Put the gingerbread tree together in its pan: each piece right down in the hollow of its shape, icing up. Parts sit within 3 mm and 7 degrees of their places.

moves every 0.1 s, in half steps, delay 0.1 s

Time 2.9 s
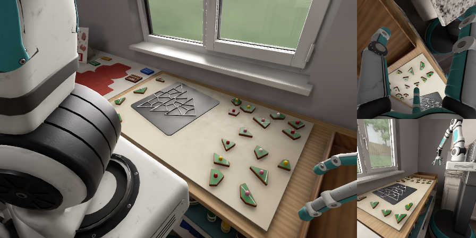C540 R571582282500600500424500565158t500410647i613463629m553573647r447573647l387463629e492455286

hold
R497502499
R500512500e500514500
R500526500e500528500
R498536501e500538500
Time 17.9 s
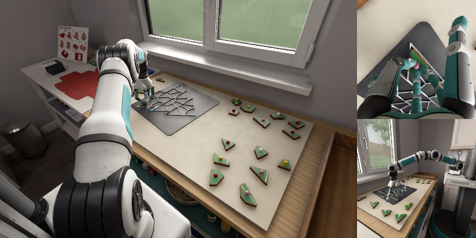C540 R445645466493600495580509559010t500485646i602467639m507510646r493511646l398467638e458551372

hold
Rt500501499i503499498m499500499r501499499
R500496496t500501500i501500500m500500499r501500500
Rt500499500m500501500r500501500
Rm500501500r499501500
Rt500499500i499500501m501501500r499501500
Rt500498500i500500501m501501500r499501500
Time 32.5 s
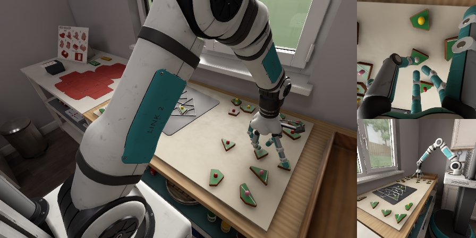C540 R573638372508600500400508503024t500480647i613463629m512516647r488516647l390465632e508509323

R501530497t500502500i499500500m499499500r501499500l497499497
R499526498t500502500m498498500r502498500
R499518498t500505500m497496500r502497500
R499512498r503496500
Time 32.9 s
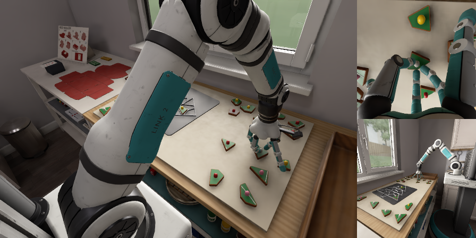C540 R573645372508600500400508504018t500484647i609464633m510514647r490514647l391465632e511512325

R499506498t500505500m497496500r503496500
Rt500500499m500499500r503496500
Rt500502499m499499499r501499499
Rt500505497i502499498m498498498r501499498l499499499
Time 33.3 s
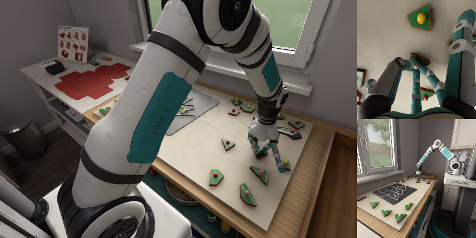C540 R573646372508600500400508504011t500486647i608465633m508511647r492510647l391465632e511513325

Rt500505498i501500499l501500500
Ri500501500l502500501
R499498498i500501500l502501502
R497494499m499498499l505502504
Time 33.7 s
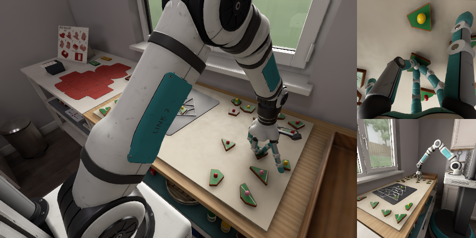C540 R573646372508600500400508504010t500487647i606466636m508511646r492511646l392465633e511513325

R495484503
R488474511500502500500i502499498r502498499l502501502
R471468531500508500500l502501502
R450466551500514500500
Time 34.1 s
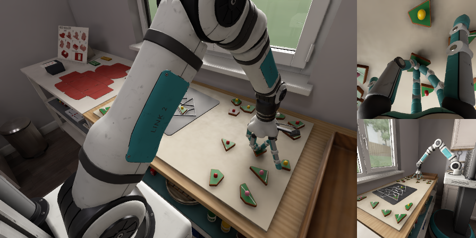C540 R570641375508600500401508506011t500488647i603467638m508511646r492512646l395466636e508511326

R431468572500518500500l499499499
R418474585500520500500
R415480592500522500500
R413484593500522500500
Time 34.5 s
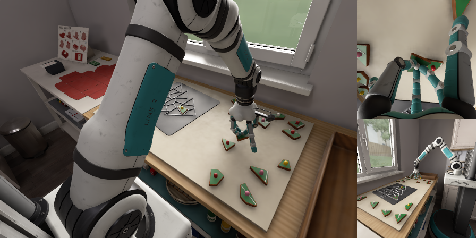C540 R555636391508600499402508519011t500488647i603467638m508511646r492512646l395466636e501509330

R415488592501522502500
R414492590501524502500
R414496590501524502500
R415498592501522502500
